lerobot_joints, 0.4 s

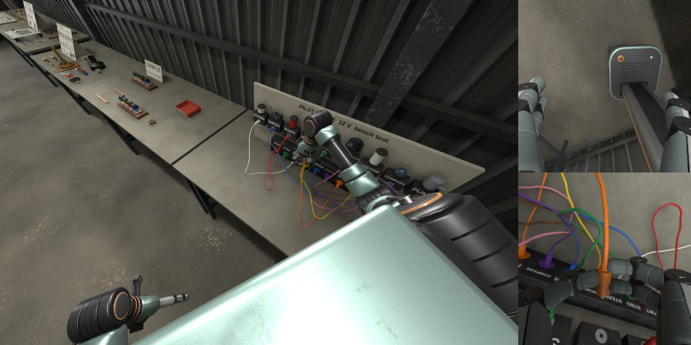R joints 13 36 98 35 -107 -51, 475 -428 198, 4 -3 -100, 57 82 0, 6, tips 0 -13 129, 12 10 131, -12 10 130. L joints -33 7 139 7 -105 91, 233 247 131, 0 -1 -100, -9 -100 1, 126, tips 0 75 145, 12 -74 147, -12 -74 147. Torso joints 906. Base. Head -26 53. Camera 118 -33 798, 54 -26 -80, -44 -90 0
{"right_j1.pos": 13.0, "right_j2.pos": 36.4, "right_j3.pos": 98.0, "right_j4.pos": 35.5, "right_j5.pos": -106.9, "right_j6.pos": -50.8, "right_grip.pos": 5, "right_thumb_x.pos": 0.0, "right_thumb_y.pos": -12.6, "right_thumb_z.pos": 128.9, "right_index_x.pos": 11.5, "right_index_y.pos": 10.1, "right_index_z.pos": 131.1, "right_middle_x.pos": -11.5, "right_middle_y.pos": 10.4, "right_middle_z.pos": 130.4, "left_j1.pos": -33.2, "left_j2.pos": 7.2, "left_j3.pos": 138.6, "left_j4.pos": 7.0, "left_j5.pos": -105.1, "left_j6.pos": 90.8, "left_grip.pos": 100, "left_thumb_x.pos": 0.0, "left_thumb_y.pos": 75.1, "left_thumb_z.pos": 145.4, "left_index_x.pos": 11.5, "left_index_y.pos": -74.1, "left_index_z.pos": 146.5, "left_middle_x.pos": -11.5, "left_middle_y.pos": -74.1, "left_middle_z.pos": 146.5, "t1.pos": 905.6, "forward.pos": 0.0, "left.pos": 0.0, "turn_left.pos": 0.0, "pan.pos": -25.8, "tilt.pos": 53.4}

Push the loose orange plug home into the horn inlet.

{"right_j1.pos": 31.0, "right_j2.pos": 28.4, "right_j3.pos": 73.4, "right_j4.pos": 22.3, "right_j5.pos": -103.7, "right_j6.pos": -43.5, "right_grip.pos": 0, "right_thumb_x.pos": 0.0, "right_thumb_y.pos": 11.1, "right_thumb_z.pos": 109.7, "right_index_x.pos": 11.5, "right_index_y.pos": -10.8, "right_index_z.pos": 116.7, "right_middle_x.pos": -11.5, "right_middle_y.pos": -11.2, "right_middle_z.pos": 116.7, "left_j1.pos": -33.4, "left_j2.pos": 7.1, "left_j3.pos": 138.7, "left_j4.pos": 6.9, "left_j5.pos": -105.1, "left_j6.pos": 90.7, "left_grip.pos": 100, "left_thumb_x.pos": 0.0, "left_thumb_y.pos": 75.2, "left_thumb_z.pos": 145.4, "left_index_x.pos": 11.5, "left_index_y.pos": -74.1, "left_index_z.pos": 146.5, "left_middle_x.pos": -11.5, "left_middle_y.pos": -74.1, "left_middle_z.pos": 146.5, "t1.pos": 905.7, "forward.pos": 0.1, "left.pos": -0.1, "turn_left.pos": 0.0, "pan.pos": -25.8, "tilt.pos": 53.3}
